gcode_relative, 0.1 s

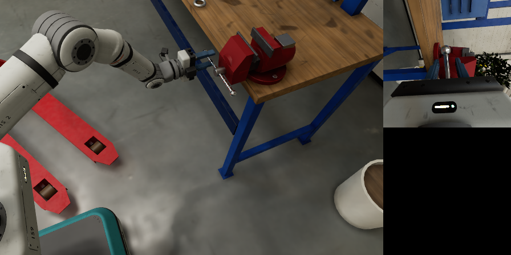R 817 319 945, 100 1 -1, 0 2 100, 40. Camera 440 -274 1597, 25 46 -85, 91 -41 4

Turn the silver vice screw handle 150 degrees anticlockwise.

G91 G1 X-2.6 Y0.5 Z0.5 A0.0 B0.0 C0.0 S49.8
